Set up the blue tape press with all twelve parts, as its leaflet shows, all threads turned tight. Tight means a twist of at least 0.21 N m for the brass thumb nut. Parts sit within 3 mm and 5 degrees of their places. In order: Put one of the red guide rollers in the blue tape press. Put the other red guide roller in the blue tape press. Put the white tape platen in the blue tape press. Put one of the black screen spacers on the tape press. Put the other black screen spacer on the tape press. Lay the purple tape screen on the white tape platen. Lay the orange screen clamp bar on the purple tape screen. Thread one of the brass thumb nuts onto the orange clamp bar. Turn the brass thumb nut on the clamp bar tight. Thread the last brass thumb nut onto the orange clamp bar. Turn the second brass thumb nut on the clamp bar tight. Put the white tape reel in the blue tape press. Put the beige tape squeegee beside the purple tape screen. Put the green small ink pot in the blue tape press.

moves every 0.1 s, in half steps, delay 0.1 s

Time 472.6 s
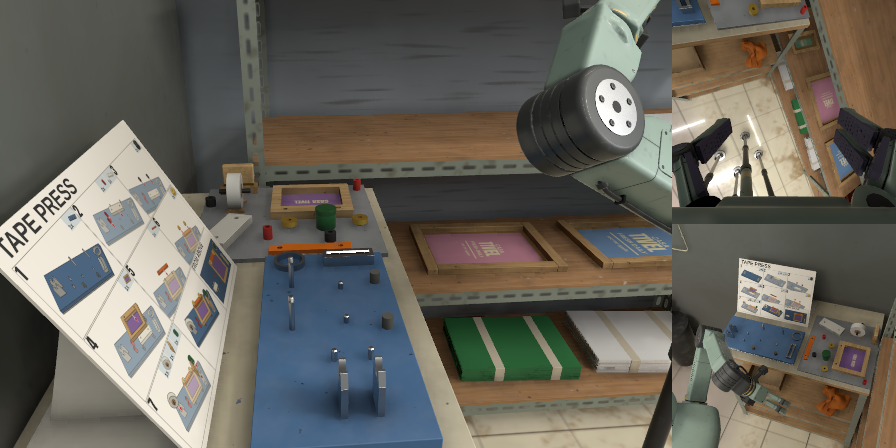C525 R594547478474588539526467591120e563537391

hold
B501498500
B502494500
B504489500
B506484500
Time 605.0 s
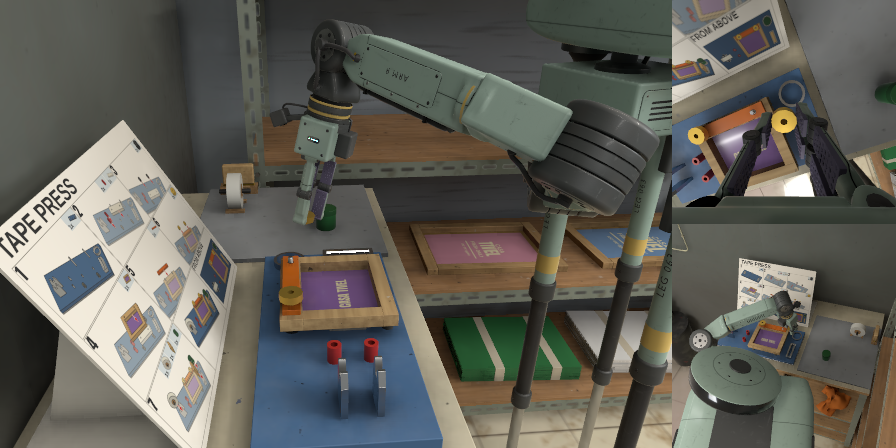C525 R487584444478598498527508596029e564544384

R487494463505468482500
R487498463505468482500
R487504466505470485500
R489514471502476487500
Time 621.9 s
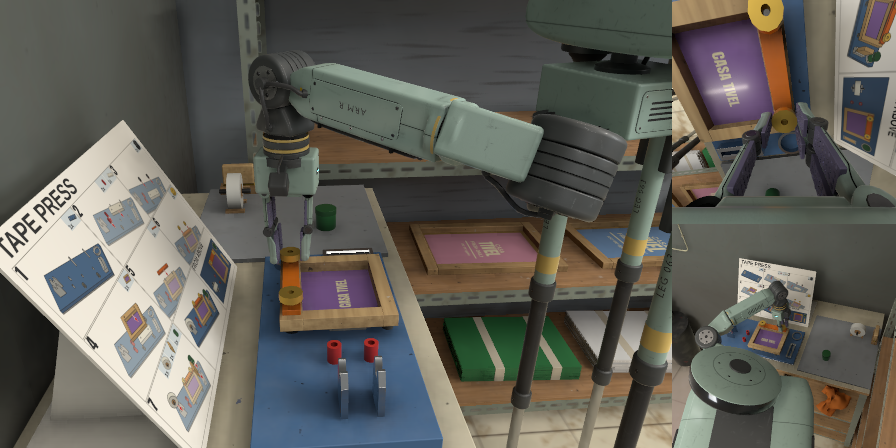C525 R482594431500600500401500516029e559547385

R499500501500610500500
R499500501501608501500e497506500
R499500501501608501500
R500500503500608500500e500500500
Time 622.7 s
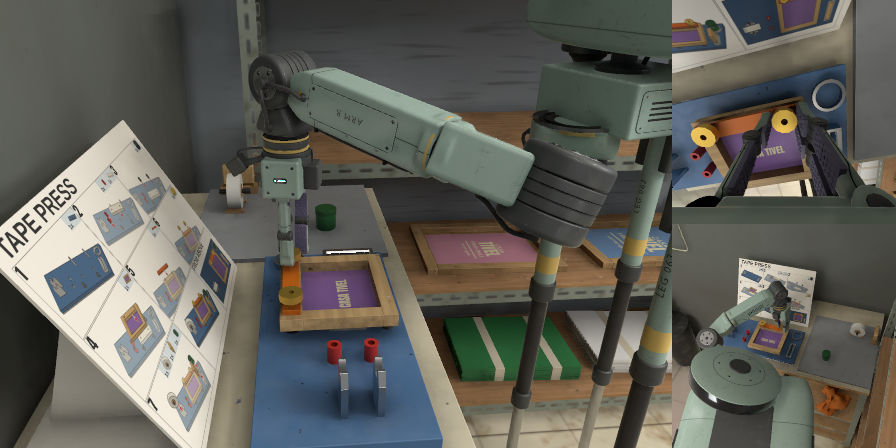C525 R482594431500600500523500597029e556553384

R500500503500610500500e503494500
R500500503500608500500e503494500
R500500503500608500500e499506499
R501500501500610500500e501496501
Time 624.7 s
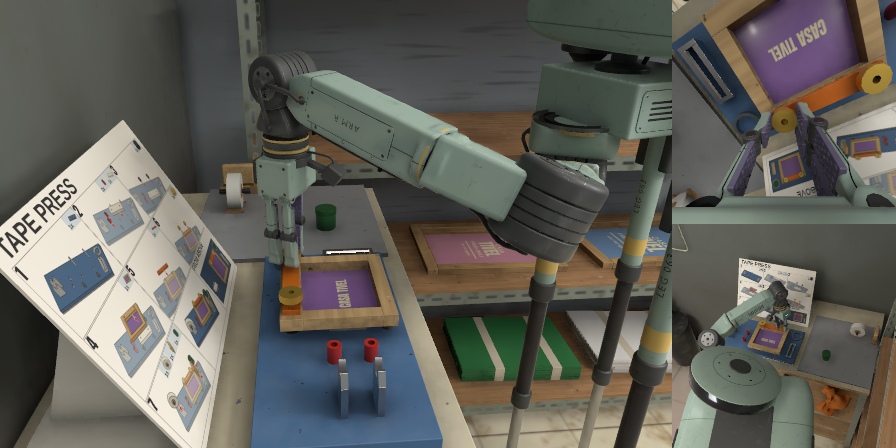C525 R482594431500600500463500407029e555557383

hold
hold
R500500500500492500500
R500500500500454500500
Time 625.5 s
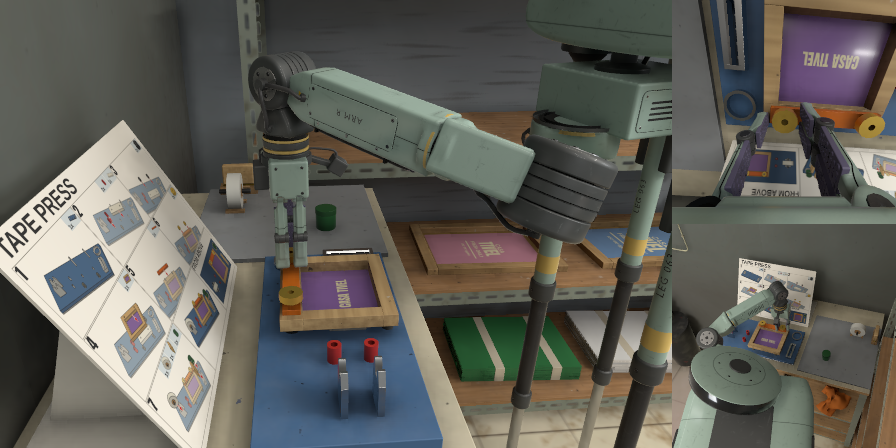C525 R482594431500600500527500404040e557552384

R500500500501394499500
R500500500500390500500
R500500500500390500500e506486503
R500500500500392500500e504494502
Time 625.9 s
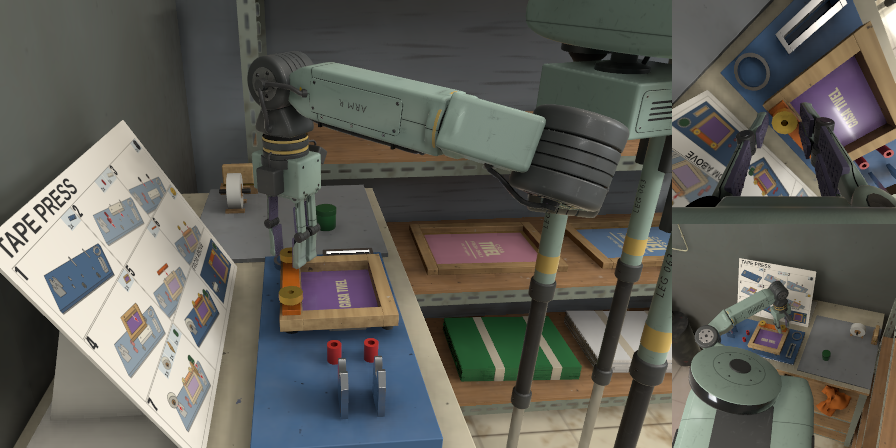C525 R482594431500600500589500455040e559545386

R500500500500392500500e500506497
R501498499500394500500
R500500500500394500500e500500500
R500500500500394500500e500502500
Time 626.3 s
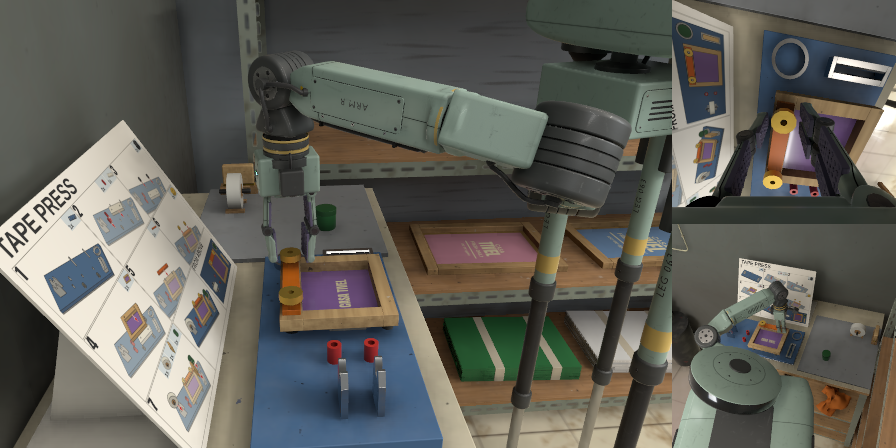C525 R482594431500600500594500534040e560544386

R500500500500390500500e499504499
R500500500500392500500e500500500
R500500500500392500500e503492503
R500500500501394499500e500500500
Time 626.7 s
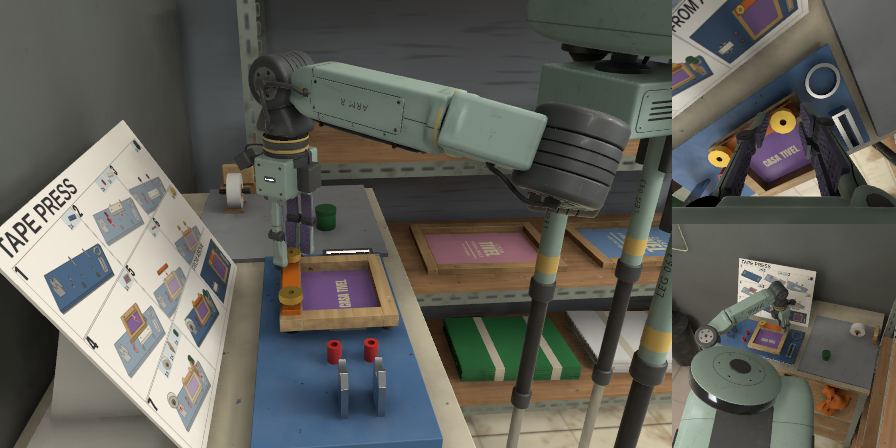C525 R482594431500600500538500592040e559544386

R500500500500392500500e500500500
R500500500500392500500e499504499
R500500500500394500500e500500500
R500500500500394500500e499504499
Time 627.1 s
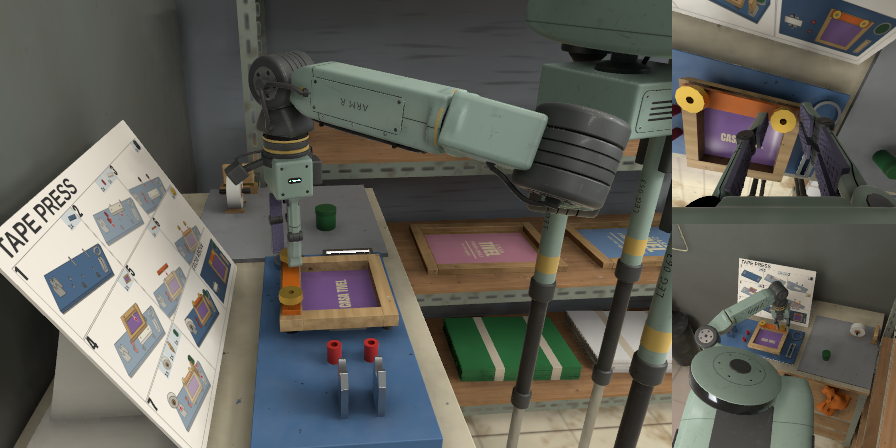C525 R482594431500600500458499591040e560544386

R500500500500390500500e500500500
R500500500501390499500e499504499
R500500500501392499500e501494501
R500500500500394500500e500500500
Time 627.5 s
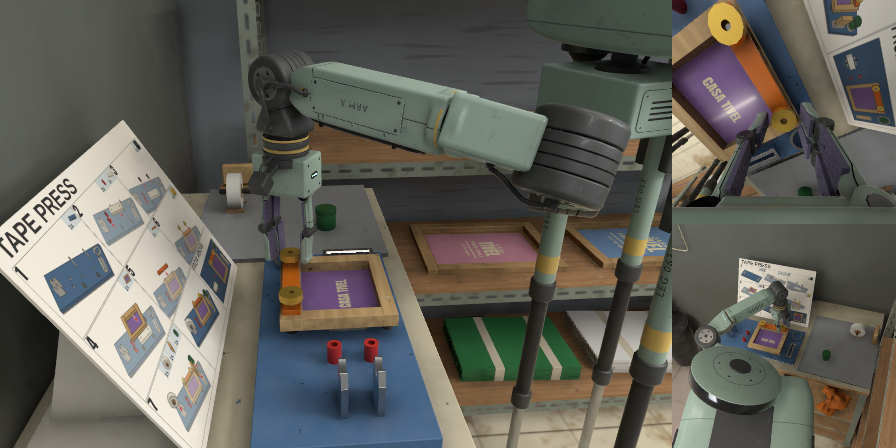C525 R482594431500600501405500530040e559545386

R500500500499392499500e501496501
R500500500500392500500
R500500500500398500500
R501500499500438500500
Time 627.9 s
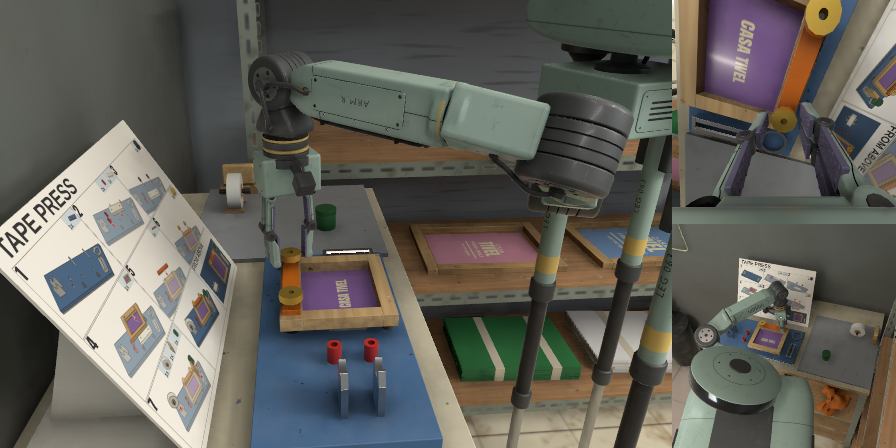C525 R482594431500600500413500451040e560542387

R500500500500480500500
hold
R499500501500500500480
hold
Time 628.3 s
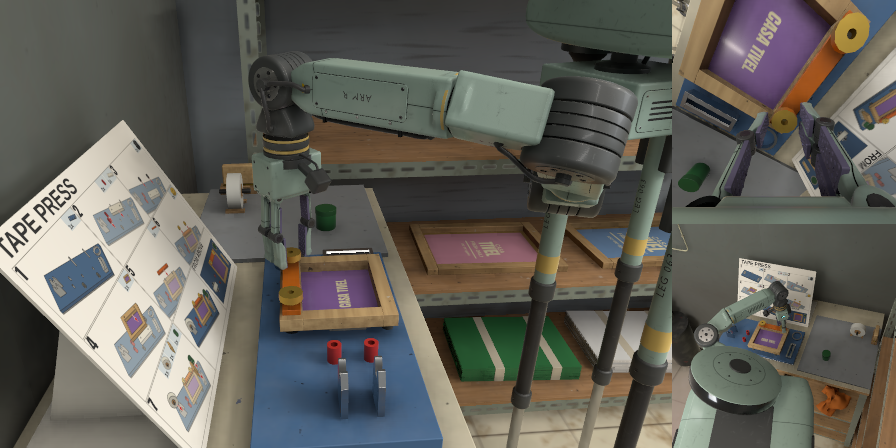C525 R482594431500600500423500436040e561538388

R500500500
hold
hold
hold
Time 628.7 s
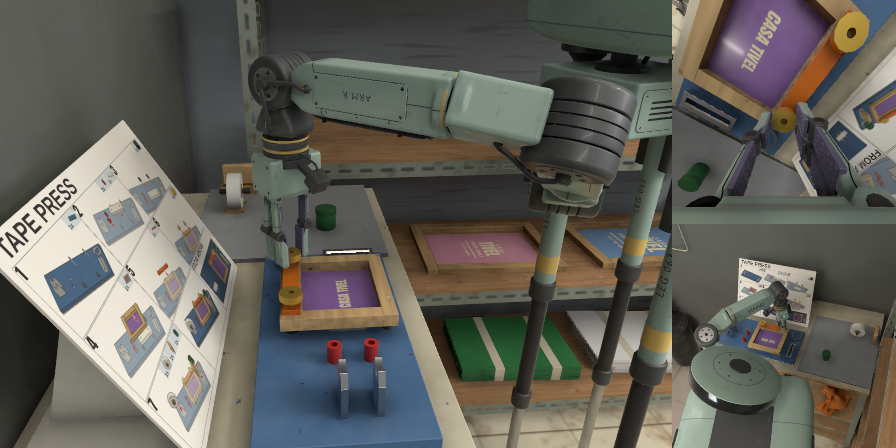C525 R482594431500600500423500436030e561538388

R501500501501508499500
R501500501500546500500
R501500501500588500500e489538486
R501500501500606500500
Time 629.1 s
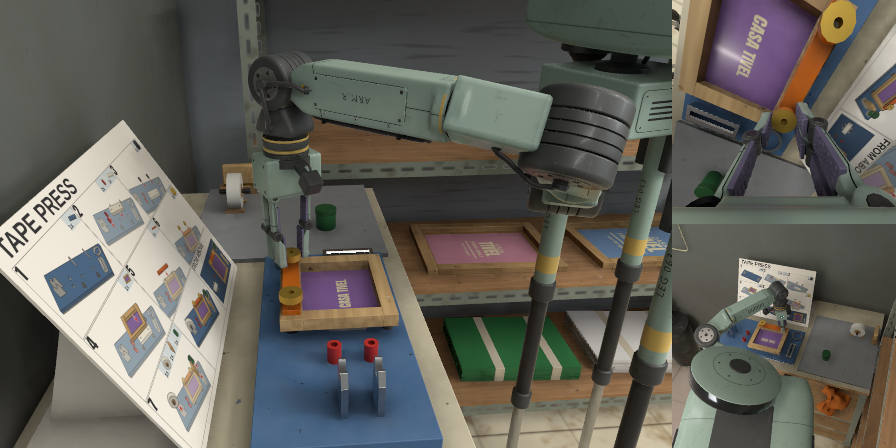C525 R482594431500600500410500457029e561540387

R501500501500608500500
R500500500500610500500
R500500500500610500500
R500500500500606500500
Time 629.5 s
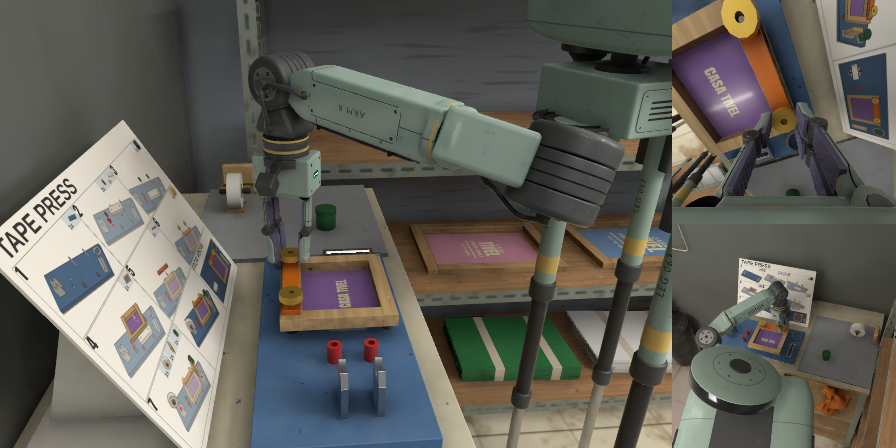C525 R482594431500600500407500537029e558548385

R500500500500608500500e493520496
R500500500500608500500e499506499
R500500500500610500500e499506499
R499500501500608500500e501496501
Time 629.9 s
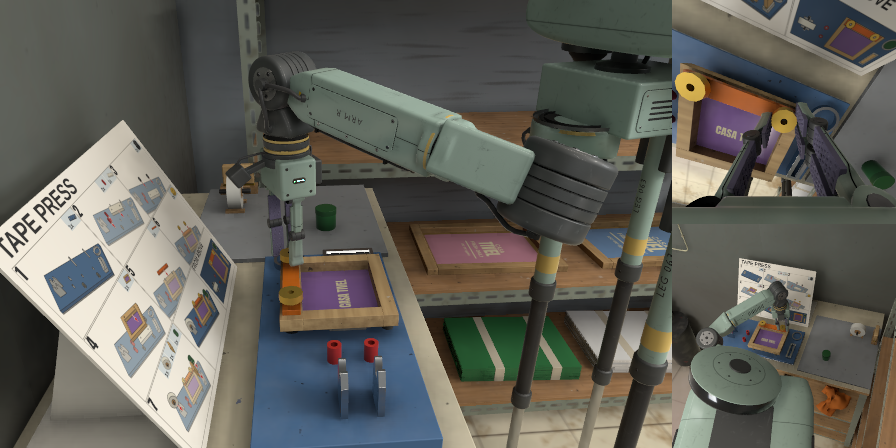C525 R482594431500600500464500593029e557553384

R499500501500610500500
R499500501500608500500e500500500
R499500501500606500500e503494500
R500500503500608500500e497504500
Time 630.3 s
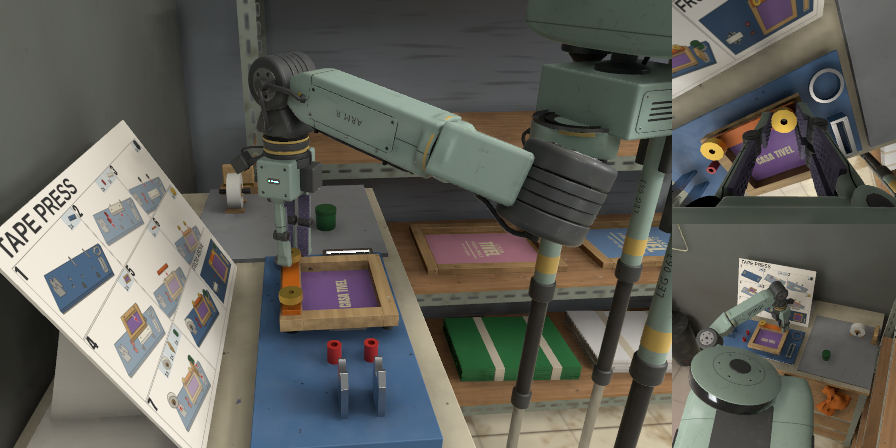C525 R482594431500600500544500590029e556553384

R500500503500608500500e500500500
R500500503500608500500
R500500503500610500500e500498500
R500500503501610501500e504490502
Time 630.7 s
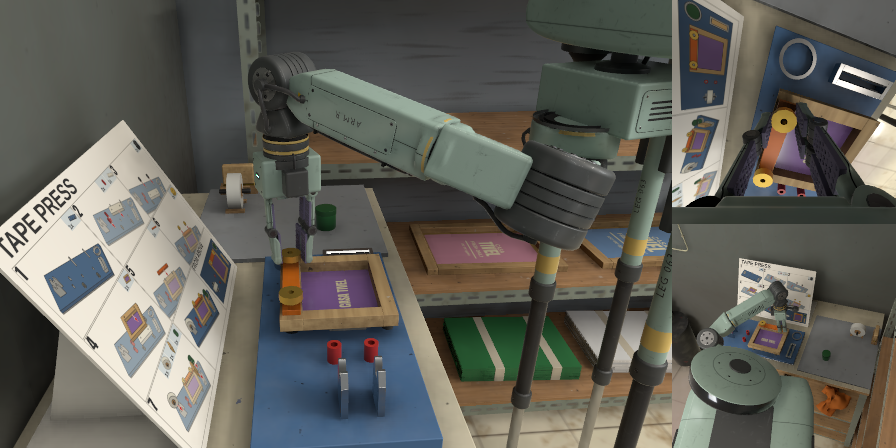C525 R482594431500600500596500528029e556554384

R500500503501606501500
R500500503500606500500e503496500
R500500503500608500500
R500500503500608500500e501494501
